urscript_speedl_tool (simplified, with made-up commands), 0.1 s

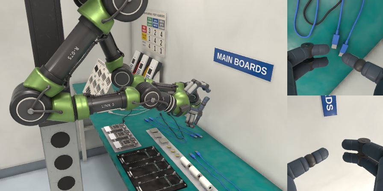R 231 339 852, 92 -19 34, -18 -98 -7, 20, tips 0 -19 129, 12 18 131, -12 19 131. L 273 687 1247, 0 100 0, 65 0 76, 18, tips 0 19 129, 12 -17 130, -12 -17 130. Base. Camera 1557, 0 38 93, 100 0 0

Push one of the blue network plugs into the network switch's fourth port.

right: speedl(in_tool([0.000, 0.000, 0.000, 0.00, 0.00, 0.00]), a=5)
right: rq_move(213)
right: set_thumb([0.000, 0.000, 0.000])
right: set_index([0.000, 0.000, 0.000])
right: set_middle([0.000, 0.000, 0.000])
left: speedl(in_tool([0.014, 0.013, 0.157, 0.07, -0.05, 0.53]), a=5)
left: rq_move(217)
left: set_thumb([0.000, 0.000, 0.000])
left: set_index([0.000, 0.000, 0.000])
left: set_middle([0.000, 0.000, 0.000])
set_base([0.000, 0.000, 0.00])
